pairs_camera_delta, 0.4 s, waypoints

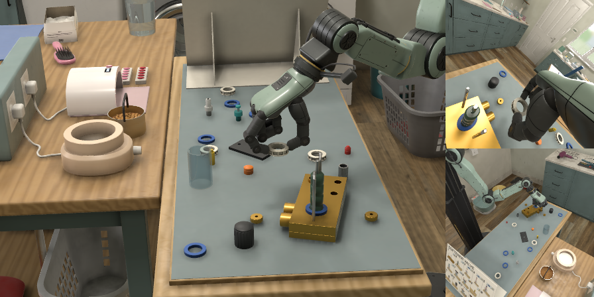R 109 6 1482, 3 90 44, -96 14 -22, 22, tips 23 28 129, 23 83 130, 8 55 75, -13 51 68. Base. Camera 808, -3 -90 -44

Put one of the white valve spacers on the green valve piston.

position x=+60 y=+1 z=-58 rotation rx=+0.5 ry=+1.8 rz=+0.4 grip=-15 thumb thumb_x=+0 thumb_y=+4 thumb_z=-2 index index_x=+1 index_y=-7 index_z=-2 middle middle_x=+0 middle_y=-1 middle_z=+1 ring ring_x=+0 ring_y=+0 ring_z=+0
